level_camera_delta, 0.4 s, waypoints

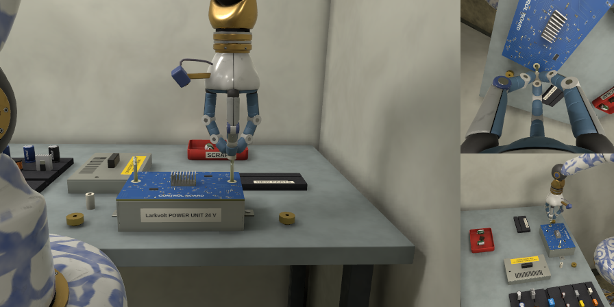R 5 159 630, 1 100 1, -4 -1 100, 8, tips 0 -12 146, 10 6 146, -12 7 146. Base. Camera 274, 0 26 96, 100 -2 0

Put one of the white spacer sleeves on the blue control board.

R500527500500500500492t500508496i489496494m511493494 B500500500
